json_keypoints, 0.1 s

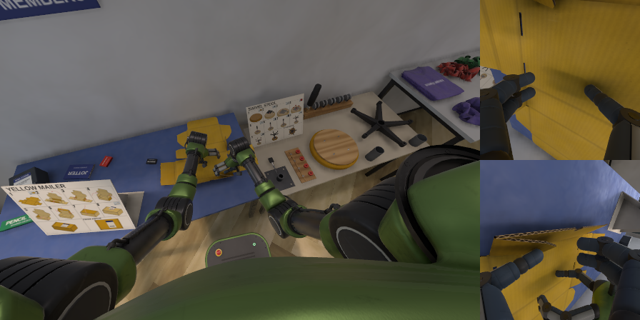R 494 11 70, -12 69 -72, -24 68 69, 42, tips 0 -30 129, 12 29 131, -12 29 131. L 613 49 37, 15 -42 -89, -9 89 -44, 68, tips 0 43 143, 12 -42 144, -12 -42 144. Base. Camera 94 -14 903, 48 -10 -87, -20 -98 0
{"right": {"points": [508.3, -71.4, 156.5, 501.5, -10.1, 49.1, 486.7, 31.9, 91.6], "thumb": [0.0, -29.7, 129.0], "index": [11.5, 29.0, 130.7], "middle": [-11.5, 28.9, 131.1]}, "left": {"points": [594.4, 99.6, 143.8, 608.8, 88.2, 17.3, 616.5, 9.2, 56.1], "thumb": [0.0, 43.3, 143.4], "index": [11.5, -42.2, 144.3], "middle": [-11.5, -42.2, 144.3]}, "base": [0.0, 0.0, 0.000]}

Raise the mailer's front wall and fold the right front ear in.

{"right": {"points": [521.6, -93.2, 168.2, 523.0, -30.5, 61.4, 513.8, 12.5, 104.1], "thumb": [0.0, -29.1, 129.9], "index": [11.5, 28.4, 130.8], "middle": [-11.5, 28.3, 131.4]}, "left": {"points": [590.8, 102.1, 127.7, 603.6, 93.8, -2.3, 612.7, 1.9, 46.4], "thumb": [0.0, 60.0, 144.0], "index": [11.5, -42.4, 144.3], "middle": [-11.5, -42.4, 144.3]}, "base": [0.1, 0.0, 0.000]}
